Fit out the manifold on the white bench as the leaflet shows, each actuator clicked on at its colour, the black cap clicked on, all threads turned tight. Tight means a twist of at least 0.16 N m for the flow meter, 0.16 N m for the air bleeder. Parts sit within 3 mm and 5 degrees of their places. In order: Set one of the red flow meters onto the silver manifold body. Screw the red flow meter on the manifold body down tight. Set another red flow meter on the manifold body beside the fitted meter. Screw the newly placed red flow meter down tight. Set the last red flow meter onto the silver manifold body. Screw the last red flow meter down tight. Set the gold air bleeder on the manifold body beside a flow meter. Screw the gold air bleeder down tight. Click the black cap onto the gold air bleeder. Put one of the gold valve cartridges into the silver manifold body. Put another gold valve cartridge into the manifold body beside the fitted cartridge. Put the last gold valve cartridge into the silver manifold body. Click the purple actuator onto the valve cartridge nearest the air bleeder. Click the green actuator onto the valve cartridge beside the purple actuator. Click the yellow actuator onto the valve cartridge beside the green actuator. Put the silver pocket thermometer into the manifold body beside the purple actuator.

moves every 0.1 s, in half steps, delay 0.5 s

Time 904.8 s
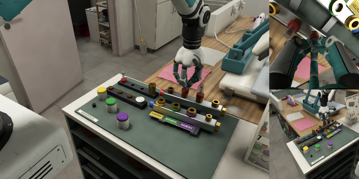C535 R546605411500600500451500587009t500488646i512496645m507511646r493510645l489497645e488483351

R499502498500608500500r516478480
R499500498500606500500t500520486i474509480m484476478l526508480
R499500498500606500500t500521485m483475477r516478479l526509479
R499500498500606500500
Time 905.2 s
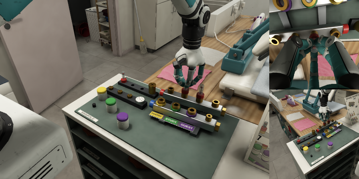C535 R546605411500600500526500597009t500488646i512496645m507510646r493510645l489496645e488483351

R499500498502606499500
R499500498502606499500i473509479r517477479l527509479
R499500498500606500500
R500500500500606500500t500522485m481475476r515475478l528506478
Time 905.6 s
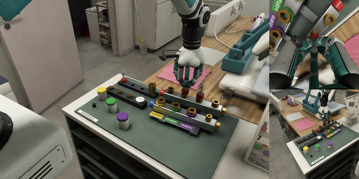C535 R546605411500600500586500551008t500488646i512496645m507510646r493510645l489496645e488483351

R500500500500606500500i474513478m478477476r512474479l528503479
R501500502500598500500i474515478m476479476r510474479l527501480
R503500501500584500500i475517478m473481476r507473480l526498481
R503500501501572497500i477519479m472482477r505472481l526494482
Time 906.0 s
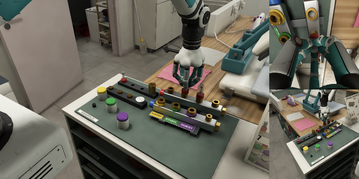C535 R546605411500600500599500485009t500488646i512495645m508509646r495511645l489498645e488483351

R504500501501568497500t501521486i477520479m471483477r503472481l526492482
R504498499500554500500t501521486i477521479m471484477r502471481l526490482
R504498499500528500500t501521486i477522479m470484477r501471481l527489482
Rt501521486i479524479m469486477r500470481l527487482
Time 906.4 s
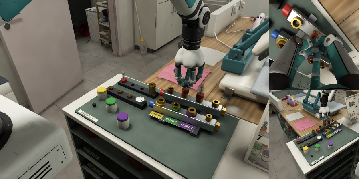C535 R545605410499600500556500417010t500489645i510490645m513505645r501512644l491503644e488483351

Rt502521485i480524479m469487477r499469481l528486481
Rt502521485i480525479m468487477r498469481l528484481
Rt501511493i486510490m485489489r503484490l515497491
Rt500501500i499500500m500499500r501500500l500501500
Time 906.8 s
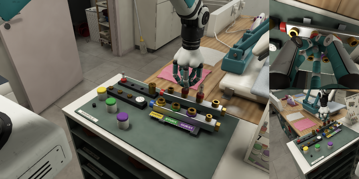C535 R545605411500600500517500402010t500488645i510490644m514504645r502512644l490503644e488483351

Rt500499500i500499500m500501500r500501500l499500500
Rm500501500r499500500
Rt500500499i499500499m500501500r499500500
Rt500500499i500500499m500502500r499500500l500498500
Rt500496499i503500499m502505500r496504500l496496500
Rt500495500i504502500m500508501r492504501l493493501
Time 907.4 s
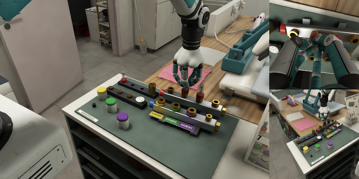C535 R545605411500600500516500401013t500486646i512490646m515505645r502514644l488504644e488483351

Ri504502501m499508502r489503502l492492502
Rt500497501i504503501m497507501r491500502l495492502
R499496498l498496501
Ri502502501l500498501
R499496498
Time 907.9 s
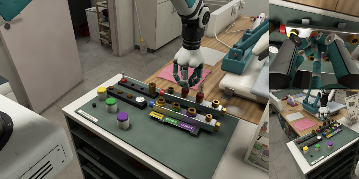C535 R546605411500600500516500401017t500484645i514489645m515508645r499516644l485502644e488483351

hold
R499484498m500501501r499500501
R499464498
R492446502500490500500t500498500i502500500m501502500r498501500l499499500
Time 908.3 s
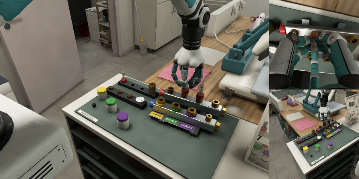C535 R546605411500600500516500401024t500480646i518492646m513515646r489517646l480494646e488483351

R481434508500474500500r499501500
R463444522500452500500
R444474536500428500500
R431502547500416500500
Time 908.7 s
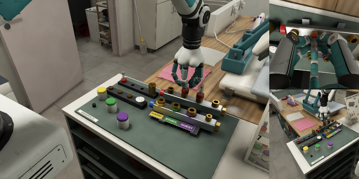C535 R546603411500600500516500401025t500480647i519493647m512516646r488517647l480494647e487481350

R427516548498412501500
R428520545498412501500
R428520545501412502500
R428520545501412502500
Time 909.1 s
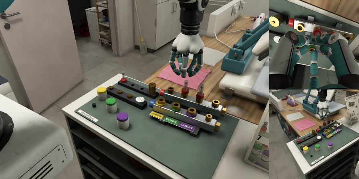C535 R540591414500600500541500409028t500478647i521493647m513518646r487517647l479493647e481475350

R429520547500412500500
R431520547502412499500
R431520547503412501500
R430518545501412502500
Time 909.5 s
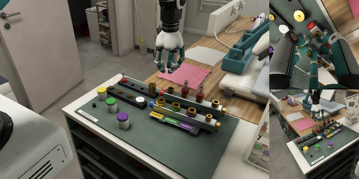C535 R527594424500600499584499445028t500478647i521493647m513518646r487517647l479493647e477476354

R430520545500412500500
R431520547500412500500
R431520547500412500500
R432518544501412502500
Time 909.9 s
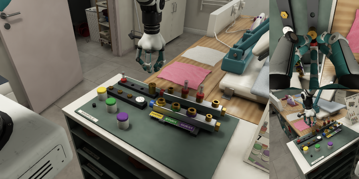C535 R510600436500600500599500516028t500478647i521493647m513518646r487517647l479493647e469480362

R435518541501412502500
R451512532502420499500
R472506517502438499500
R487502506501462502500
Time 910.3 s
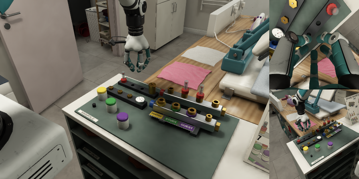C535 R495604446500600499569500573028t500478647i521493647m513518646r487517647l479493647e462485368

R496500499501484502500
hold
hold
hold
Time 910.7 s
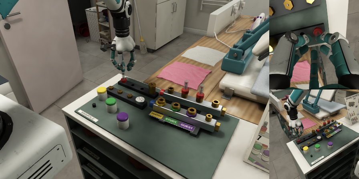C535 R483608455501600500515500599028t500478647i521493647m513518646r487517647l479493647e457490373

R503520497
R503542497t500502500i498501500m499500500r501499500l502501500
R503544497t500505500i495502500m497497500r503496500l505502500
R501530497t500508500i491503500m495494500r505493500l509503500
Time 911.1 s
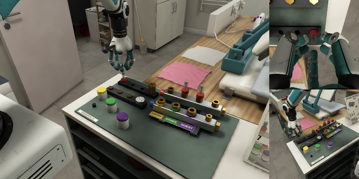C535 R482608455500600500503500600028t500478647i521493647m513518646r487517647l479493647e457490373

R501514497t500505500i494502500m494491501r503496500l506502500
Rt500505500i494502499m497496500r504495499l506502499
Rt500504500m497496500
Rt500506497i491503495m495493495r506492495l509503495
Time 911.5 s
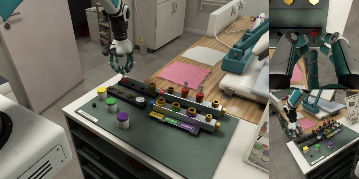C535 R482613455500600500503500600028t500478647i521493647m513518646r487517647l479493647e458493374

Rt500512492i481506487m489484487r511484488l519506487
Rt500516488i475508482m485480481r515480482l525508482
Rt500515490i477507484m487482484r514481484l522507484
Rt500516489i475508482m485480482r515480482l525509482
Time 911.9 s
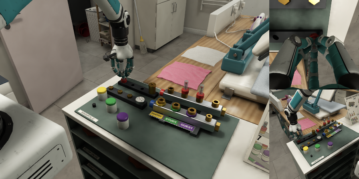C535 R482617455500600500503500600014t500485647i514496647m508512648r491512647l486495647e458496375

R499494496500496500500t500520486i471510476m483476477r518476477l529510476
R501476496500484500500t500521485i470510475m482476476r519475475l530510475
R506454494500468500500i469510474m481475475r519474475l531511474
R522440483500448500500t500521485r519474474
